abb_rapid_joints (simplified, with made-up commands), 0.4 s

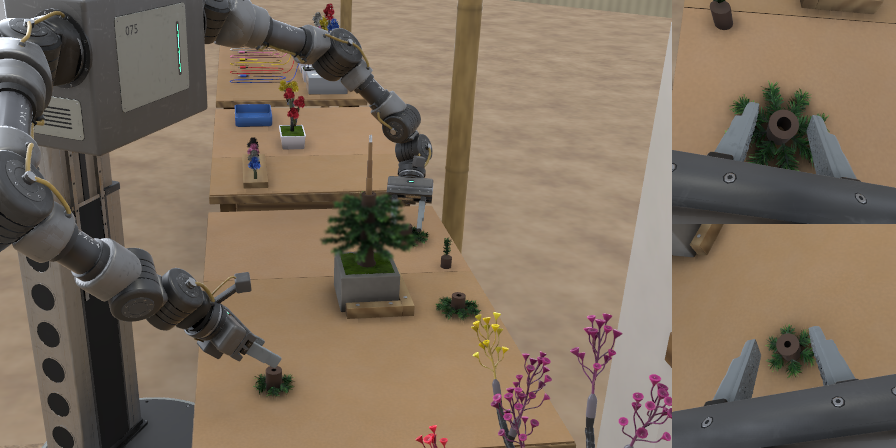R joints 69 54 -124 108 6 -11 -115, 474 -223 79, 42 61 -67, 82 -57 0, 50. L joints 58 59 -109 55 -18 54 -147, 484 482 37, 19 -72 -67, -97 -26 0, 50. Torso joints 771. Base. Camera 1038 -1239 808, -36 84 -39, 92 40 2
T_ROB_R: MoveAbsJ [68.7,54.5,-124.0,108.3,5.6,-11.0,-115.2], v10, fine, tool0;
T_ROB_R: g_MoveTo 50.3;
T_ROB_L: MoveAbsJ [58.2,58.7,-109.1,54.9,-17.7,54.3,-147.0], v10, fine, tool0;
T_ROB_L: g_MoveTo 50.2;
Set_torso [771.3];
Set_base [0.0,0.0,0.0];

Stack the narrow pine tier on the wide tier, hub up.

T_ROB_L: MoveAbsJ [58.2,58.8,-109.1,54.9,-17.7,54.3,-147.0], v10, fine, tool0;
T_ROB_L: g_MoveTo 10.2;
Set_base [0.1,0.0,0.0];
